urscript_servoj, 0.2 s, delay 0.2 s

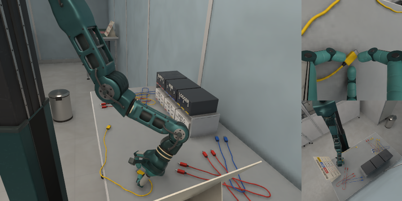R joints 15 19 49 -23 -96 -98, 317 -66 9, -42 42 -80, 33 90 29, 27, tips 0 -22 137, 19 11 136, -19 11 136. Torso joints 845. Base. Camera 312 -667 596, 5 90 -42, 100 -3 3
servoj([0.2695, 0.3270, 0.8502, -0.4037, -1.6747, -1.7135])
rq_move(208)
set_thumb([0.000, -0.022, 0.137])
set_index([0.019, 0.011, 0.136])
set_middle([-0.019, 0.011, 0.136])
set_torso([0.845])
set_base([0.000, 0.000, 0.0000])

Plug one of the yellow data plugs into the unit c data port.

servoj([0.2682, 0.3295, 0.8356, -0.4040, -1.6709, -1.7124])
rq_move(231)
set_thumb([0.000, -0.013, 0.137])
set_index([0.012, 0.007, 0.136])
set_middle([-0.014, 0.009, 0.136])
set_base([0.000, 0.000, -0.0001])
